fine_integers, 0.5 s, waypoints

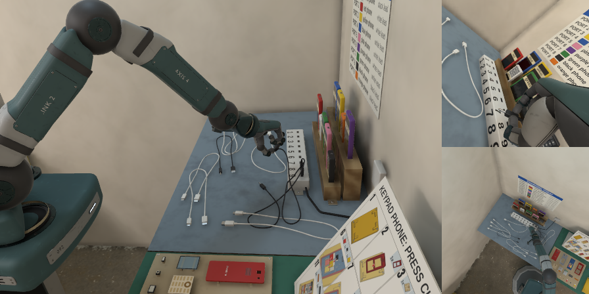R 566 426 101, 29 10 -95, 64 72 27, 0, tips 18 35 106, 19 56 109, 6 45 63. Base. Camera 601 -485 606, -19 87 -46, 98 16 -11
56556,42614,10126,10575,26846,2918,10,1775,3506,10640,1853,5551,10855,650,4481,6268,0,0,0

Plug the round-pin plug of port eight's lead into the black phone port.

62785,40247,14544,4916,23660,1407,53,1995,5398,9501,2270,3765,9605,646,4483,6259,5,0,-6
